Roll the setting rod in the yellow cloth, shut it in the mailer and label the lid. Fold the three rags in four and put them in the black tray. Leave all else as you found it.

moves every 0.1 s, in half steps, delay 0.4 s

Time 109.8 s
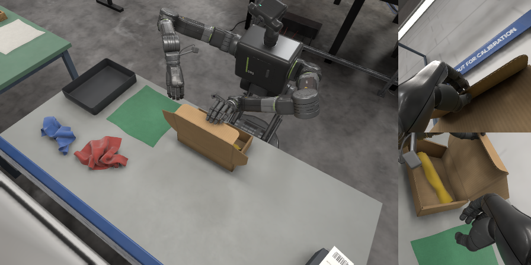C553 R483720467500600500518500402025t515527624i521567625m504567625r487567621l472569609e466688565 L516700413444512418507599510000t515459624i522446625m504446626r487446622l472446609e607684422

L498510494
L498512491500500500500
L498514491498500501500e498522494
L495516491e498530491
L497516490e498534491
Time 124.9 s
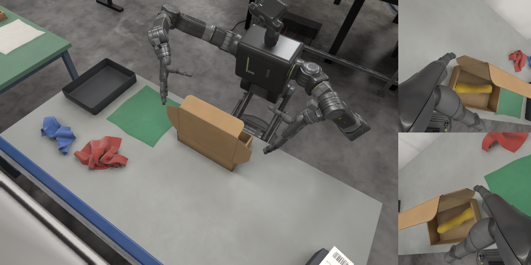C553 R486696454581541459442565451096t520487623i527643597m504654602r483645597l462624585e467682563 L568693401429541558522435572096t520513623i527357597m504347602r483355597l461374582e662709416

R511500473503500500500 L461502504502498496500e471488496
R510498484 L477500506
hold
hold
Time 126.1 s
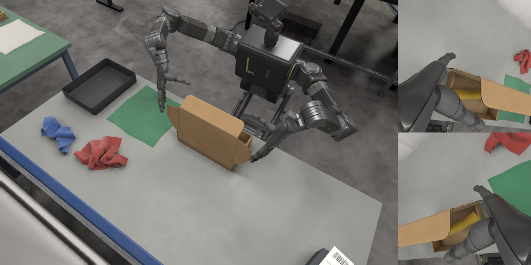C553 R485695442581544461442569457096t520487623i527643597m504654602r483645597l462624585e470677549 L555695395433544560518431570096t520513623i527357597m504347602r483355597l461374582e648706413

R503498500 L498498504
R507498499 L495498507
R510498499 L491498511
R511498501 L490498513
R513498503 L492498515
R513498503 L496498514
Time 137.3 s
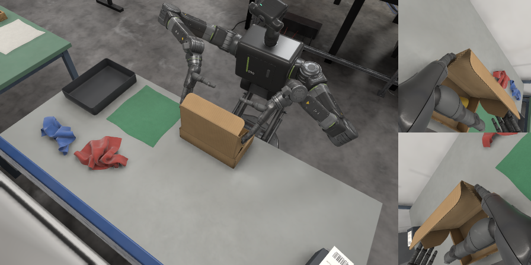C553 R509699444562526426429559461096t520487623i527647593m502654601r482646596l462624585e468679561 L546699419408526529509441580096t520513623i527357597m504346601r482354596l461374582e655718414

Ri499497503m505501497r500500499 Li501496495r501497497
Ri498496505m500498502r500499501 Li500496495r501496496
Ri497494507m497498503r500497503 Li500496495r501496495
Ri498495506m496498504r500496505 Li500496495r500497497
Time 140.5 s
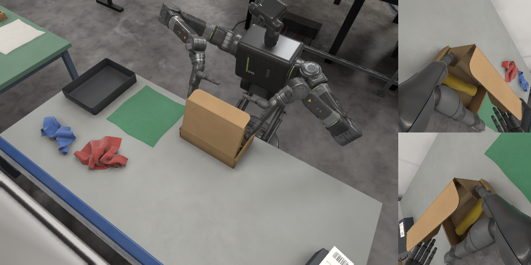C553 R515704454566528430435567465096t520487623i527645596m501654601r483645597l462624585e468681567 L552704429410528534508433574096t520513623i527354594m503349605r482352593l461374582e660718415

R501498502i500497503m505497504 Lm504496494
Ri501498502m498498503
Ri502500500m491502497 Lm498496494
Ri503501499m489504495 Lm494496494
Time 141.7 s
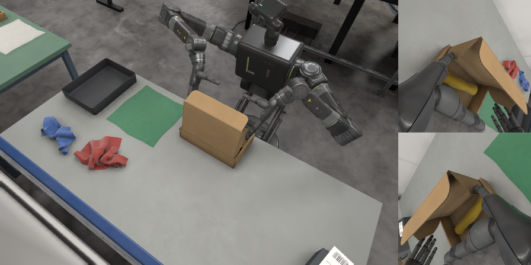C553 R516705454566528430435567465096t520487623i529644596m496656599r483645597l462624585e468682567 L552705429410528534508433574096t520513623i527353593m497341595r482355598l461374582e660718415

R485480473511502501500i498498501 L481478477502498490500i499502503m507496494
R483480470513502494500i502504495 L480480473508498491500i499506508m508496494
R480482470514502491500i506504495e500494463 L480484470514500491500i499509511m507496494
R478486471514500488500i509503495 L480486467514500491500i498509511
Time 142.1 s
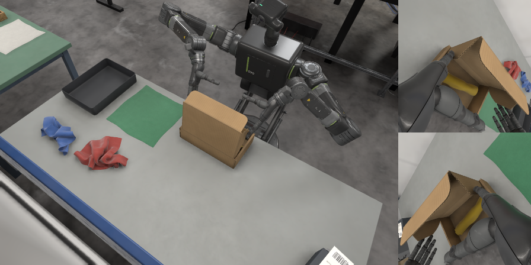C553 R515704453566530431434567466096t520487623i525643598m504655601r483645597l462624585e468680566 L551704428411530534506432573096t520513623i528351590m502345600r482355598l461374582e657717415

R477488470514500488500i510503495m501504494 L479486468514500491500i498510510m501497495
R477490470514502488500i502501498 L479488468515498493500i500508508m495502503
R479490468512502490500i496498502m502504494 L479490468515498493500i502505506m494503505
R479492468511502491500m502504494 L479492468513498494500i504501502
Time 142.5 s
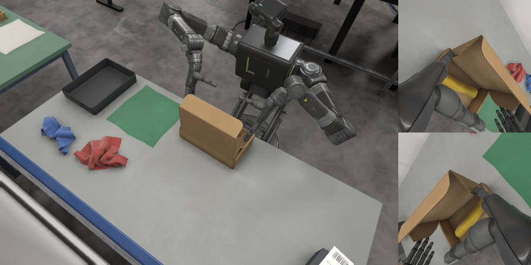C553 R511700447565535433435572474096t520487623i525645595m504655601r483645597l462624585e469676559 L547700422413534535500428569096t520513623i527354594m508342597r482355598l461374582e650713413

R477492467511504491500i496497503m502504494 L479492468513498494500i506497497
R476494468511504491500i496496505m500504495r501499502 L479494466513496494500i506492491m499501501
R477496467509504489500i495497505m499500500r502498504 L477496467512494495500
R477498467508506491500i495497505m499498503r503496505 L479498468510494494500i501494492m500501502
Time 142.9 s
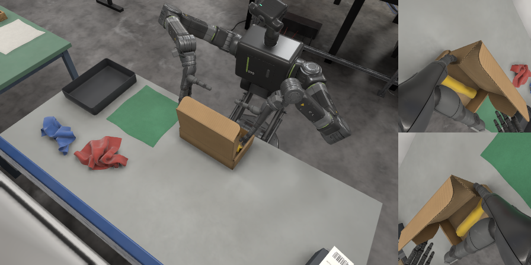C553 R506699440567536436441579483096t520487623i531646593m504657598r483645597l462624585e470675551 L543699415415536538494421561096t520513623i525362602m506343598r482355598l461374582e643711412

R480498470506506492500i496497504m499495507r504498503 L481498469509494495500i497499498m500503503
R482498476505506493500i500498502r505499500 L484496474507494499500i496502502r502501501
R489498483502504496500i504504495m499498502r504503496 L489496483506496500500i497503504m499498497r503501501
R496498493500502497500i506503495m500499501r503504495 L495496494503498500500i498503503
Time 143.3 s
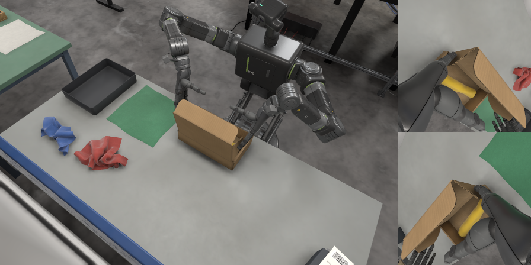C553 R501698433568537437446584491096t520487623i526644597m505660594r481645598l462624585e472674543 L538698408415536539488416553096t520513623i531355595m504344599r482355597l461374582e636708412

Ri507503495m500499501r500504495 Li499502502m500496494r501499500
R501496502i502501499m500497504r498504495 Lm501496494r500499500
Ri498499502m499495505r495504495 Lm501498497r499501501
Rm498495505r494503495 Lm500498497r499500500
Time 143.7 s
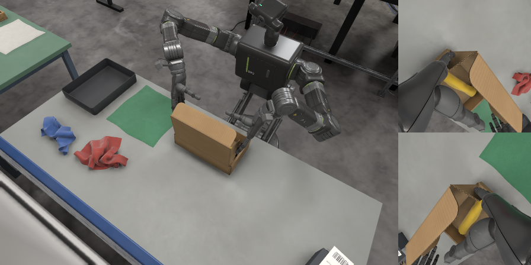C553 R497698428567537436450586497096t520487623i525643598m504655601r485642601l462624585e473673537 L535698402415537538484414548096t520513623i528355594m504346602r483356598l461374582e631706412

Ri498498502m499497504r497504495 Lm500499498r498496495
Rm500496504r501502497 Lm500499498r500496495
Rm501496504 Lr501496495
Ri499500500m503499501r502501499 Lm500496494r502496495
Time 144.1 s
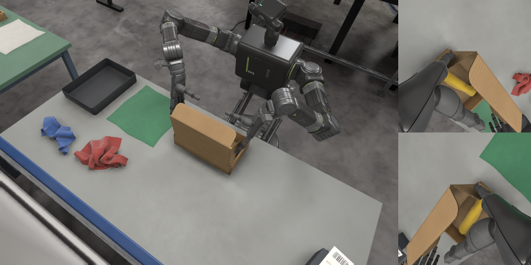C553 R496698427567537436450587497096t520487623i529646594m504655601r483645597l462624585e474673537 L535697402415537537483413547096t520513623i527357596m504344599r482354597l461374582e631706412

Rm504499501r500502498 Lr501499499
R503498503498500501500m505500500 L503498503r500502502
R505500509498498504500r500500499 L506500508497502500500i500502504m500496494r500504505
R506500513499496508500 L511500509493504498500i500504505m500497496r500505506
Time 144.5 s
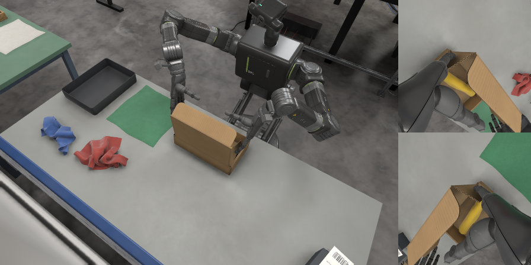C553 R496698427567537435450587497096t520487623i527644596m503652603r481647595l462624585e473673537 L535697402415537537483413547096t520513623i527357596m504344600r481352593l461374582e631706412

R504500515501492510500m499498502 L513500510489508496500i500501502m500500499r501509510
R501500510501492510500m496497503r500503496 L511498504489508496500m500503503r501510511
R495500504499494508500m492497504 L506500498492506496500i500498497m500505506r501509509
R491500495500498506500m491497503 L498500488m500504506r502506506
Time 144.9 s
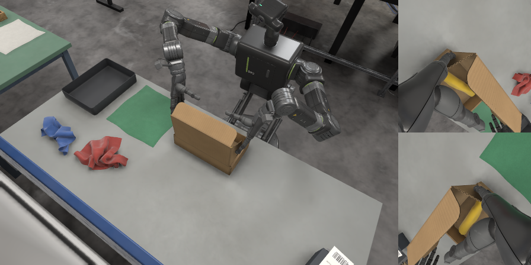C553 R497698428567537436449586497096t520487623i526644597m507654601r482647595l462624585e473673538 L535698402415537537483414548096t520513623i527356596m504342597r482351592l461374582e632706412

R483500486m492498502r500503496e500510479 L490500479497500500500r503500500
R479502478m497500500r500503496 L485500473r505496496
R482502476500500500500m504502498r500501499 L484502474r505493492
R485500476m507503497r500499502 L485500476m500500499r503492491
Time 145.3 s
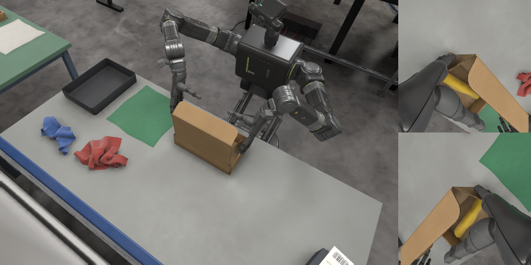C553 R497698430567542439443582494096t520487623i526644597m505653603r482646596l462624585e474673539 L537698403418542538483418555096t520513623i527358598m504344598r481360602l461374582e633706412

R488502479500502500500m506501498 L485500479498498501500r499493492
R489502481r500499501l500501499 L487500482m500500499r496498497
R493502482498502501500m501500500r500502496l500503496 L488500486500498500500r494503504
R496502485498502501500r499504495l502503496 L489500491m500500501r493506507l500499499
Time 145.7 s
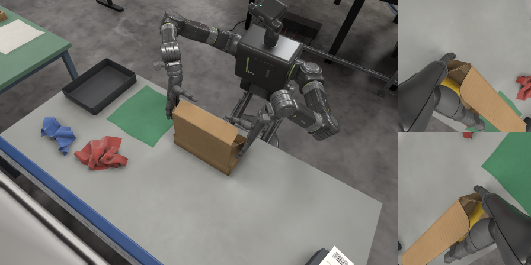C553 R492699426567543439442582495096t520487623i526644597m499652603r482650592l462624585e474674534 L534699397418543538483419555096t520513623i527357596m504346602r486357599l461374582e630705412

Rl503504495 Lr494511511l500498497
Rr498503495l505504495 Ll501497496
Rr498500499l505504495 Lr500508508l502497495
Rr498496506l504503495 Lm500499498r505502503l502499498
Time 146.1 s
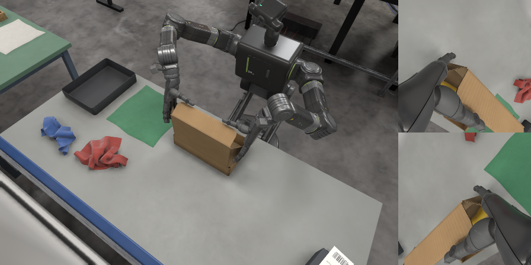C553 R490699422566543438442581496096t520487623i526644597m504653602r483647595l460623585e475674530 L532699393418543537483419556096t520513623i527357596m504346601r483352593l460374582e626704412

Rr498491512l503503495 Lr510498499l500501502
Rr498491512l501503495 Lm500500499r510494495
R504496499497500500500r499490511l499503496 L500498503501498502500m500501501r509491490l499501501
R507496496497502500500r501492508l495502496 L497498503r501494493l499501501
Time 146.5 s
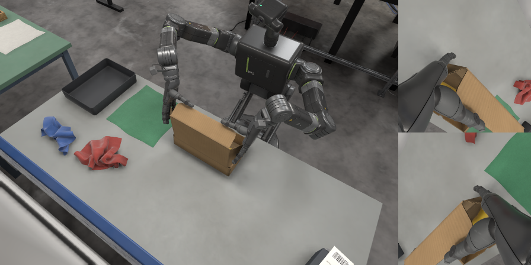C553 R489700421565544438442581497096t520487623i526644597m504654602r482652588l462626581e476674529 L531700393418544537482419556096t520513623i527357596m504346602r477360602l461372579e626704413

R510496494499504498500r503495505l493501497e495518488 L494496505501496502500r496499499l498501501
R512496493499504498500r505499501l498497504e491530484 L490496506500494503500r493502503l499503504
R512498490497506497500r506504496l502496507e488546479 L486498509500492503500l501505506
R511498491497506497500r505507492e486554478 L486498509501494502500r497500500l502505507e493496501
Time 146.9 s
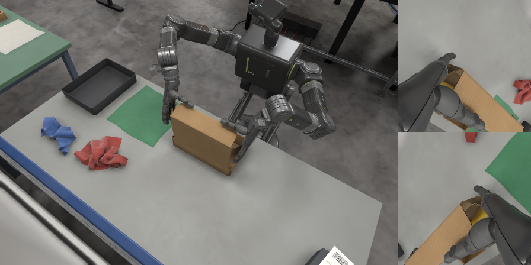C553 R489700420565543438442581496096t520487623i526644597m504654602r480643599l463628579e476674529 L531699393418543537482419555096t520513623i527357596m504346601r488355598l461373581e626704413

R505498496497506497500r502508490l504496506e489542481 L486496509501494502500r499499498l504504505
Rr498503496l503497504 L488496507500494503500l505503504
Rr496499502l502498502 L491498508r500498498l504499499
R501498502r496496505l501500500 L497498505r499496495l502497496
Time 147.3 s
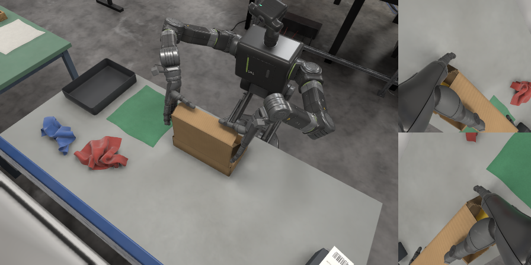C553 R491699418563542435443582497096t520487623i526644597m504654602r485642600l459627580e474679527 L528699393416542534481418554096t520513623i527357596m504347602r483354597l460375583e625704413

Rl500499500 Ll500497496
Rl499498502 Lm499501502r499498497l497498496
Rl498497503 Lm499502503r500501500l495500498
R505498506497500503500l499496505 L504500507498500504500m498503504r500501501l494502502
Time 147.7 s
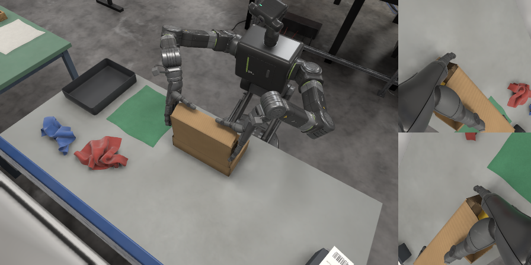C553 R492699418562541433443582498096t520487623i526644597m504654602r485648594l462624584e473684525 L526699394414541531480418554096t520513623i527357596m505346601r483354597l464378587e624703413

R510498512495500504500l500496505e496496517 L507500512497500505500m499501500l495506507
R514498520491500505500e493486529 L512500521492500506500m499497496r500496495l497504505
R516500526487500506500l502498503e491484542 L516502528489500509500m500496494r501496495l501505506
R519500531485500507500l504500501e490484547 L519502531488500513500m501498497l505503505
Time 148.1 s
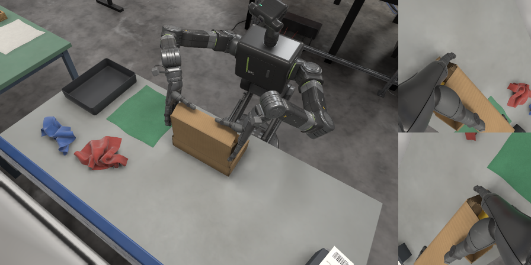C553 R491699418562541433444582498096t520487623i526644597m504654602r482645597l461624584e473684525 L526699394414541531480418554096t520513623i527357596m504346601r482352593l462374580e624703413

R520504533486498509500l505502499e491486549 L521504532489500512500m501502502r500500499l508502503
R520504530486498509500l503503497e495484546 L520504530488500510500r500503504l509501502
R519508531486500509500l500503496e494492542 L522508529488500510500m500502503r500505506l507498497
R519508531485500507500l496502497e492500540 L519508529488500510500m500502503r500504505l502496496
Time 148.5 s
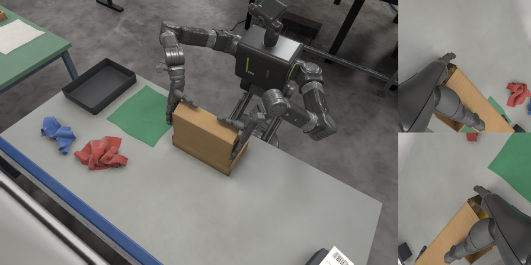C553 R494699421561539431441580493096t520487623i526644597m504654602r482645597l461621587e471682531 L528700397413540528483421558096t520513623i527357596m503344599r482351593l458377585e628706412

R517508530485500507500l492501497e493504535 L519506529488502510500m500503504l496497497
R516510528486500509500l492501497e491510533 L519510529488502510500l491498498
R518510527488500507500r499498502l497502497 L518510527488500510500m499504505r499502503l491499497
R515510521490500506500r498497504l501502497 L514510522491500508500m499504504r499503504l491499497
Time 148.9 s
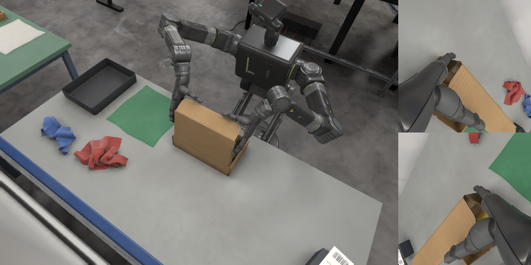C553 R497701427559536428436575484096t520487623i526644597m504654602r482645597l466625584e470679542 L532701403410535525489425566096t520513623i527357596m504345600r482352594l468379588e637710412

R511506517491500505500r496495505l502501498 L510508518492502506500m498502502r499504505l491500497
R506504510494500502500r496494506l502499502 L506504510m497499498r499505505l500501501
R504500505r496494506l502498503 L502500506500500503500m496499497r498504504l504502503
Rr497496504 Lm497498497r498502502l506501503
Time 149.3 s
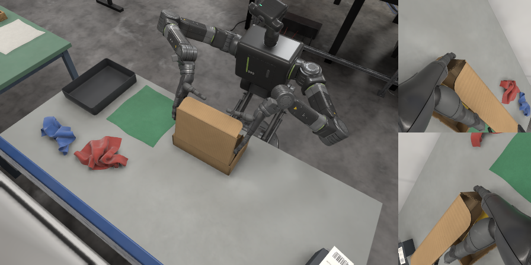C553 R500703432557532424431569477096t520487623i526644597m504654602r484646596l458625583e468681549 L536703408408531522494432573096t520513623i527357596m505347602r483354596l462376584e644714412

Rr498499502 Lm501499499r497501501l504501502
Rr500501500 Lm502500501r497500499
Rr501503498 Lr497499498
Rr503503497 Lm501501501r498499498
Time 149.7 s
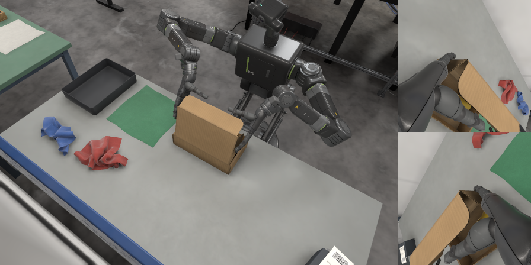C553 R502704434556530423429566474096t520487623i526644597m504654602r481643599l461625583e467682552 L537704410407530521496435576096t520513623i527357596m502347602r483356599l458376583e646716412

Rr503504495 Lr500500499
Rr502504495 Lm501500500r501501502
Rr500503495 Lm501500501r502503505
Rm499499501r497503495 Lm501501502r502503505
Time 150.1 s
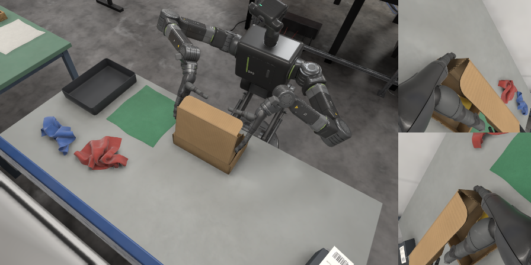C553 R502704435556530423429566474096t520487623i526644597m504654602r482645598l462624585e467681552 L537704411407529521496435576096t520513623i527357596m503346602r481355597l462377585e646716412

Rr494503495 Lm500501501r502505507
Rm498498502r492503495 Lr501506507
Rm498498503r492502495 Lr499502502
Rm497497504r499498503 Lr497496495
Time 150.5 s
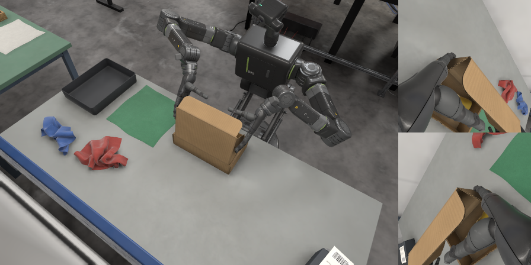C553 R502704434556530423429566474096t520487623i526644597m505654601r485649592l462624585e467681552 L537704410407529521496434575096t520513623i527357596m505346601r482353595l462377585e646716412

Rm497496505r504497505 Lr496496495
Rm497495505r509497505 Lr496496495
Rm497498502r509497505 Lr496497495
Rm497500499r503497504 Lm499500500r498497495
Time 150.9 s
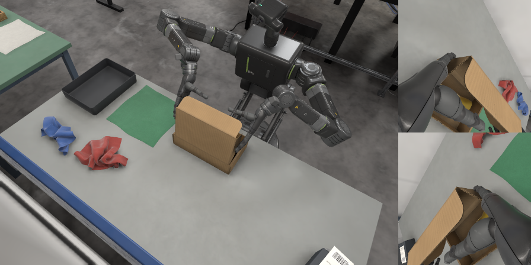C553 R502704434556530423429566474096t520487623i526644597m505654601r477652588l462624585e467682552 L537704410407530521496434575096t520513623i527357596m505347602r484357601l462377585e646716412

Rr499497503 Lm499500501r500497495
Rm498501498r495499501 L501498502m499501502r502496495
R499494498502498499500m501500499r493498502 L503494497502502499500m500502503r504496494
R492490496506496498500m503500500r491495505 L505490491503504495500m500502501r505496494
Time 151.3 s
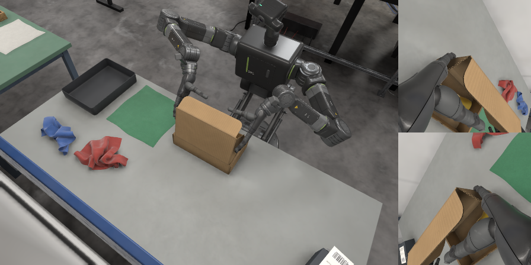C553 R501704434556530423429566474096t520487623i526644597m504653603r484648594l462624585e467681552 L537704410407530521496434575096t520513623i527357596m504346601r480352594l462377585e646716412

R484486493510496499500m502500501 L506486485504508492500m501498497r502503504
R482484491510496499500m501500501r497494506 L504482483505508491500m501496494r499506508
R483482489509496498500r503495505 L501482483505506491500m501498497r497508510
R483484486509496498500r510497504 L496484483506504492500m500502502r496510511
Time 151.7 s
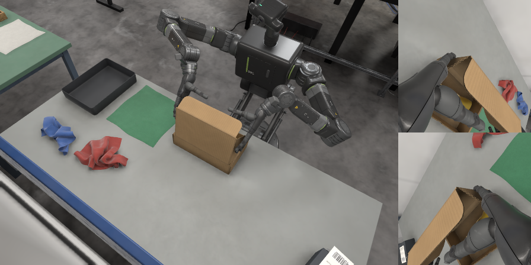C553 R501704434556530423429566474096t520487623i526644597m502654601r482648594l462624585e468681552 L537704410407530521496434575096t520513623i527357596m504345601r482349589l462377585e646716412

R484484484507498496500r510499502 L492486481506502495500r496510510
R486486483506500495500r510502498 L490486479507500496500m500502503r497508508
R486488480506500495500r508504495 L488486479507500496500r500504505
R486490480505500496500r503505493l500499501 L488488479505500496500r505501503
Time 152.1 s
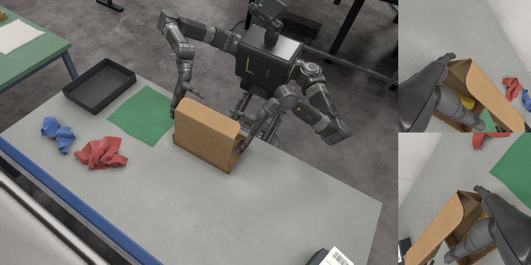C553 R498701432559535427431568477096t520487623i526644597m504654601r476642599l462624585e468680549 L538701407410535527495432573096t520513623i527357596m505343598r483353595l462377585e644713412

R486490480505500496500r496502498 L486492480505500496500r509499499
R485492479505502496500r493500501 L485494479506498498500r510494494
R487494475503504497500r494498503l501498502 L482494479504496499500r506496495
R489496475502504496500 L480494480504494499500r501496495
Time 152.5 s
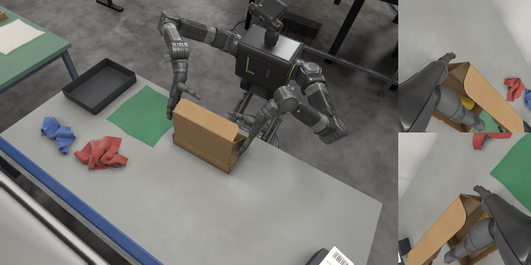C553 R495699429561537429433571479096t520487623i526644597m504654602r488643599l462624584e469679544 L536699403412537529493429570096t520513623i527357596m505346601r478360602l462377585e640710412

R495496478502506496500l502498502 L481496487503494500500r495496495l500501501
R502494480500506497500r499500500l502500500 L483496496504494502500r494496495l500502503
R513494484499508498500r498500500l502501500 L482494507503492503500r495496495l501503504
R520496486497508497500l502501499 L479494512501492502500r497496495l501503504
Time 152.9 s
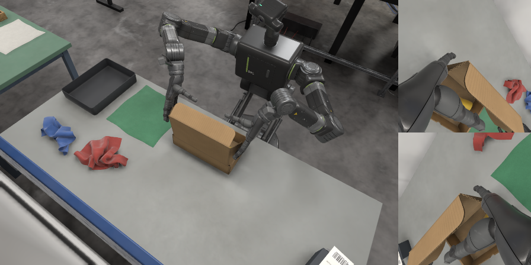C553 R491698424561538430435574483096t520487623i526644597m504654602r484646597l461623585e471678539 L533698397412538530491426567096t520513623i527357596m505346602r489357600l462376584e635708412

R521498490499506498500r498498502l501502498e504500486 L480496514501494502500
R515498493r498495505l501503496 L488498510501496502500r498496495
R509498495r498493507l500504495 L494498508m499502502r498497495l501500500
R506498498499500498500r498490511l499504494 Lm498505505r498497495l501500499
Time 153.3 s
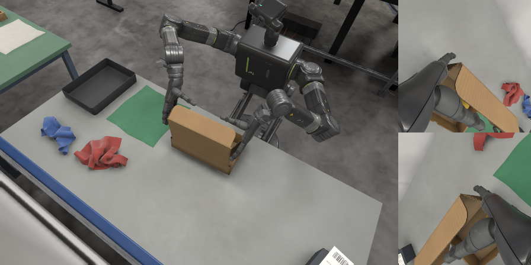C553 R491697419559537428436576487096t520487623i526644597m504654602r483646596l462622586e473677534 L529697396411537527488424564096t520513623i527357596m505346602r483355598l461377585e631707412

Rm500499502r498491510l499504494 Lm497507508r500499499l501499498
Rm501498502r498492509l499504495 Lm497508509r501500500l500499498
Rm501497503r498493509l500503496 Lm496507508r501501501
Rm501500499r499493508l501502498 Lm497507508r501502503l500501502
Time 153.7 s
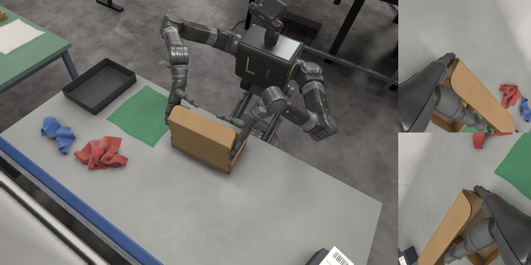C553 R493697418556537426435576489096t520487623i526644597m504654601r482648593l462623585e474676533 L526697397410537524486424564096t520513623i527357596m505344599r481351593l462377586e628706412

Rm501499500r500494508 Lm497507508r501504505l500503504
Rm500499501r501491510l503502498 Lm498507508r501506507
Rm499498502l504501499 Lm499508508r501504505l500503505
Rm498497504r501490511l505501499 Lm500507507r502505505l501503504
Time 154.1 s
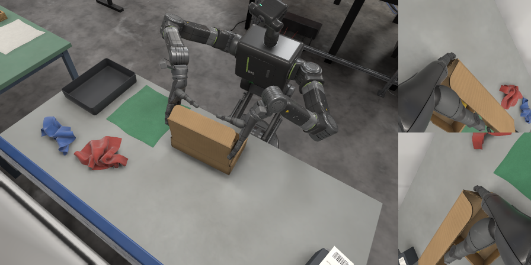C553 R493697417556538426435576490096t520487623i526644597m504654602r481649592l460624584e474676533 L526697397410538523485424564096t520513623i527357596m504345600r482351593l461375582e628706412

R506498500m497496505r499490511l505502498 Lm501505505r502506506l502502503
Rm495496505l505503497 Lm502504504r502505505l503501502
Rm494496505r497490510l504504495 Lm502502502r502505505l503499499
Rm493496505r495491510l503504494 Lm502500500r502505506l502497496
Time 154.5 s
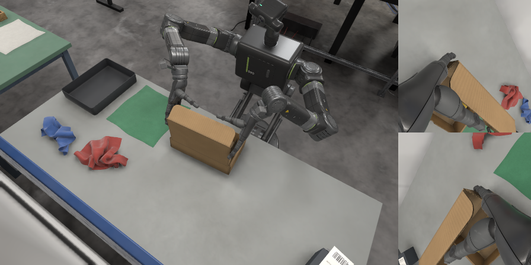C553 R493697417556538426435576490096t520487623i526644597m506654600r483648593l461623585e474676533 L526697397410538523485425564096t520513623i527357596m503348603r482354596l461377585e628706412

Rm493495505r494491510l503503495 Lm501499499l500497496
Rm494495506r493492509l503504495 Lm499498498r501505506l498497496
Rm496496504l502504495 Lm498498498l496498496
R507498502m498497503r494490510l503503497 L501498502m496499498r500507508l497498496
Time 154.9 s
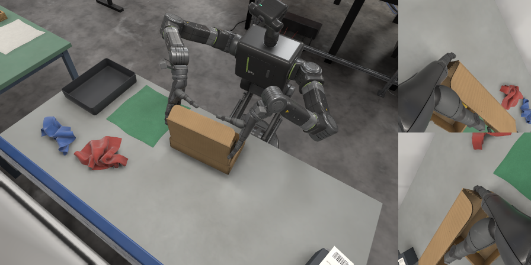C553 R493697418555538426435575490096t520487623i526644597m505654601r483648593l462623586e474676533 L526698397410538523485424564096t520513623i527357596m505348604r483355597l463378587e628706412

R499498508m500500499r495490511l504502498 L509498498m498500500r500508509
R489498515m502501498r496490511l505501500 L520498493m500501501r501508509l499497496e522502498
R480498522m504500499r496490511l506500501 L531498487r502505505
R472498529m503500500r497489511l506500501 L539498481r502499499
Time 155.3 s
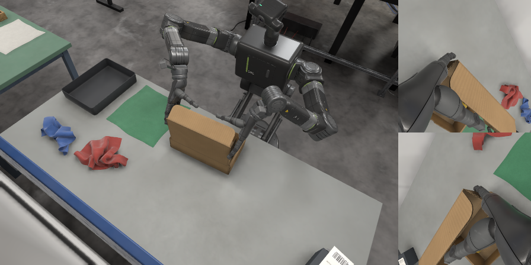C553 R493697418555538426435575490096t520487623i526644597m502654601r481648593l461623585e474676533 L526697397410538524485424564096t520513623i527357596m505346601r483354596l463376585e628706412

R465496532m501499501l506502498 L542498475r502496495l500501500
R462496529m499500501r499494505l504504495 L543498474r500495494l500501501
R464496522500496503500r499500500l502505493 L536498478497498500500r499498497l501502502
R466500513498492504500r501506494l501505494 L528504484497494500500l501501502
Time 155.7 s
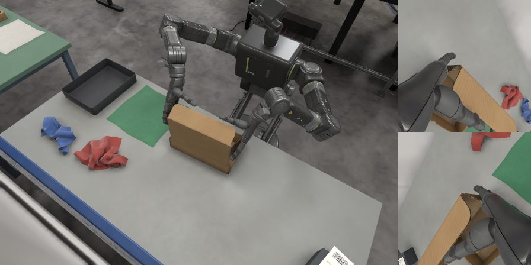C553 R490698420556537426435576489096t520487623i526644597m504654600r482645598l462622587e472677536 L529697395410537524486424563096t520513623i527357596m504346601r482359603l461375583e632706412

R466508500498488507500r501508492l500506492 L519510492494492500500r499500500
R468516490498486507500r502507491l499507491 L513514494494490500500
R479518484500486506500r501504496l497503495 L506516498496492498500l500501501
R486514486500490503500r500499501l498498502 L503514500497494500500
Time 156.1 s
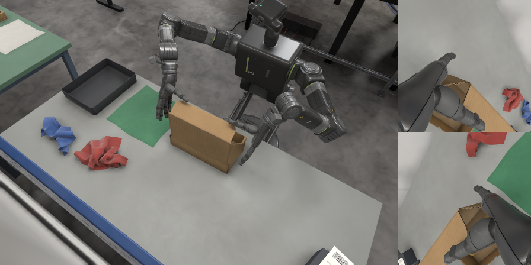C553 R483698425557536426436576488096t520487623i526644597m505654601r482639603l463621587e470679541 L537697390410537524486424564096t520513623i527357596m504346601r484355597l461375583e638708412

R495504494500496503500r499497504l500496506 L503506503497496500500
R500500500l501496506
L503496503
Rr500499501
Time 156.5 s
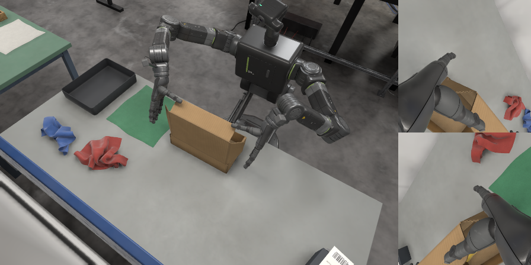C553 R477701424563537432435574481096t520487623i526644597m504654602r483648593l462629578e469683539 L540700388409538517482426565096t520513623i527357596m504346601r483355597l462376585e641709412

Li499504505
Li498504505
Li497504505
Li498504504
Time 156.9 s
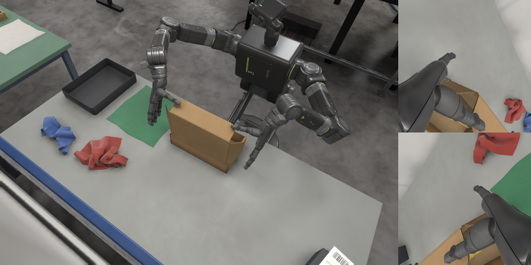C553 R476701423563538433435573479096t520487623i526644597m504654602r482646597l462624584e469683538 L540701388409538515480427566096t520513623i527357596m504346601r483355597l462377585e642710412

Li498504504
Li499504504
Li499504504
Li500504504
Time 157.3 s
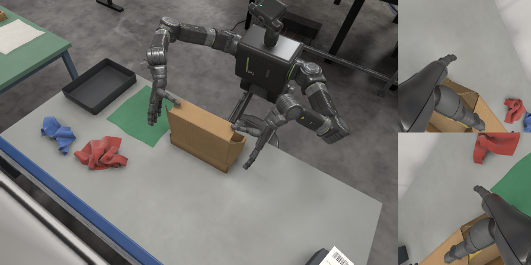C553 R476702423563538433435573479096t520487623i526644597m504654602r483645597l462624585e469683538 L540702388409538515480427566096t520513623i525360601m504346601r483355597l462377585e642710412

Li500504504
Li500505504
Li500505504
Li499505504
